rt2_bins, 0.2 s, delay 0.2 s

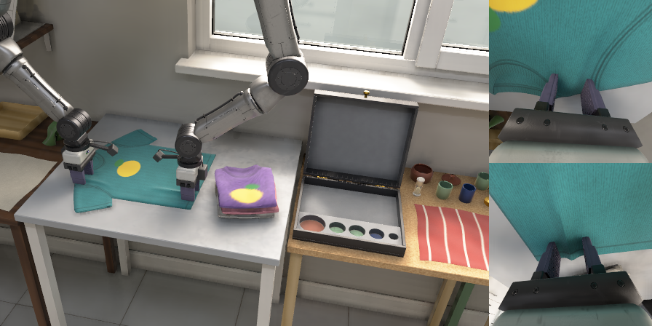R 45 -108 15, 0 0 -100, 100 -3 0, 40. L 52 224 14, 0 0 -100, -100 3 0, 41. Base. Camera -1073 -414 895, 82 11 -56, 16 -99 4

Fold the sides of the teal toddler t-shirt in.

0 128 128 128 128 128 128 158 128 128 128 128 128 128 158 128 128 128
